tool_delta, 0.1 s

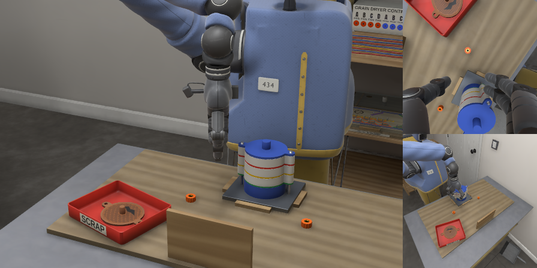R 37 701 1507, 1 100 0, 3 0 100, 72, tips 0 -53 177, 15 42 178, -15 42 178. Base. Camera 874, 0 41 91, 100 1 0

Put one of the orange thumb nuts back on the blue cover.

R537492534501501483479t500512500i500488500m500488500 B500500500
